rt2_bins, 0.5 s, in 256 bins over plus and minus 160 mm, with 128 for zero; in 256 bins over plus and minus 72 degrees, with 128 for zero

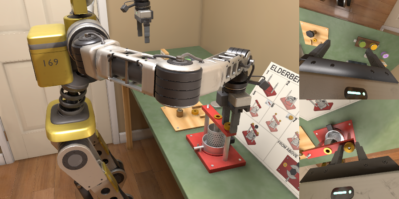R 424 -325 955, 0 0 -100, -4 -100 0, 38. L 314 254 1095, 0 0 -100, 0 100 0, 110. Base. Camera 6 -936 1417, 24 85 -46, 96 -28 -3

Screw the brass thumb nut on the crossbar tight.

0 128 128 128 128 128 129 254 128 128 128 128 128 128 0 128 128 128
